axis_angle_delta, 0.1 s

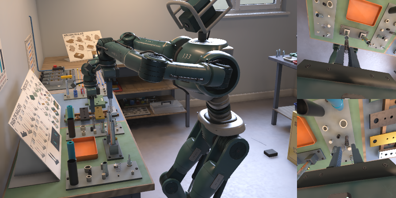R 527 -247 899, 0 0 -100, 1 -100 0, 28. L 461 58 1064, 0 0 -100, 1 -100 0, 13. Base. Camera 581 1391 1498, -20 -92 -33, -98 22 -3

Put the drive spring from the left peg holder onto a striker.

right position: 0.1 -0.1 -0.8; rotation: -0.77 -0.63 0.11 0.3
left position: 0.0 0.0 0.0; gripper: 0.0
